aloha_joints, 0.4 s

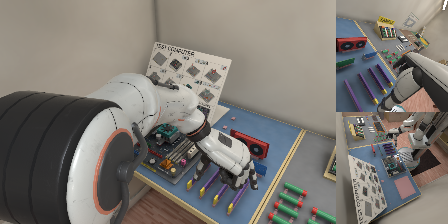R joints -36 12 109 -63 76 87, 551 197 93, 0 -1 -100, 63 -78 0, 99, tips 21 -15 175, 21 148 176, 9 62 106, -14 57 94, -30 56 84. Torso joints 406. Base. Camera 136 -100 667, 49 67 -56, 79 -61 -4
[-0.636, 0.218, 1.896, -1.106, 1.332, 1.513, 0.73, 0.021, -0.015, 0.175, 0.021, 0.148, 0.176, 0.009, 0.062, 0.106, -0.014, 0.057, 0.094, -0.030, 0.056, 0.084, 0.406, 0.000, 0.000, 0.000]

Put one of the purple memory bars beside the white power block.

[-0.619, 0.123, 2.032, -1.044, 0.909, 1.298, 0.73, 0.021, -0.016, 0.175, 0.021, 0.149, 0.176, 0.008, 0.061, 0.105, -0.014, 0.057, 0.094, -0.030, 0.056, 0.084, 0.406, 0.000, 0.000, 0.000]
